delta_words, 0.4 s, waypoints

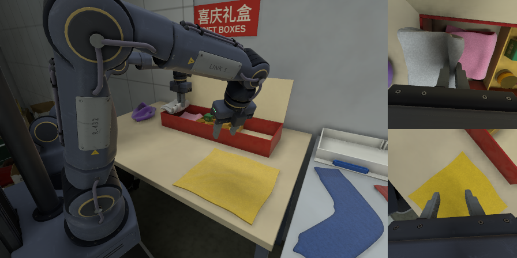R 87 273 534, -14 91 40, 94 0 34, 48. L -74 332 990, 0 100 0, 82 0 -57, 10. Base. Camera 433, -1 44 90, 100 3 0

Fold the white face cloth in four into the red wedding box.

L right 18 down 13 near 19 tipaway 0 close 4 B500500500
